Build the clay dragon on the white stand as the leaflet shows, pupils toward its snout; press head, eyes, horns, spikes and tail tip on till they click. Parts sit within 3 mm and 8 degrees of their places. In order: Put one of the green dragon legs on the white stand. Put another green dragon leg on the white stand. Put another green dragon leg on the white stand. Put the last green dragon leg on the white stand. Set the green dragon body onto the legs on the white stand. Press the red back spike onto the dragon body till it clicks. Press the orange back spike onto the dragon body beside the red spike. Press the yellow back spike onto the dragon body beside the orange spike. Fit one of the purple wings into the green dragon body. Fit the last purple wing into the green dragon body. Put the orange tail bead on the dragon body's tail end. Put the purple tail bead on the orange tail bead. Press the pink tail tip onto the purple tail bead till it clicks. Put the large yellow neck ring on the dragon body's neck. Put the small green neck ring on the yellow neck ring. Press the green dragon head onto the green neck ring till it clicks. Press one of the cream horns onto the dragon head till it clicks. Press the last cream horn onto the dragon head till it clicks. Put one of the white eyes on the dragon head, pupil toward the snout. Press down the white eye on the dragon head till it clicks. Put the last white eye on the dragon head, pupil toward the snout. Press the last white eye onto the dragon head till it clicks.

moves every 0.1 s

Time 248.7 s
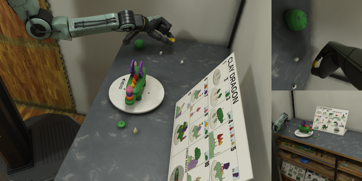C544 R542656505581555481523499597017t520530648i520579650m508553578r487550569e407619475

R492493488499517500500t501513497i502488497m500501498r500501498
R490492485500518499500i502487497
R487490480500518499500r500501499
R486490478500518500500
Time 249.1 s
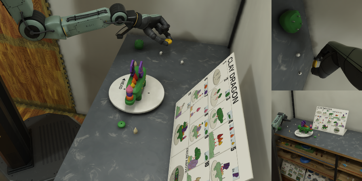C544 R537653497574555461547500588016t520531648i521579650m508554576r487551567e399621475

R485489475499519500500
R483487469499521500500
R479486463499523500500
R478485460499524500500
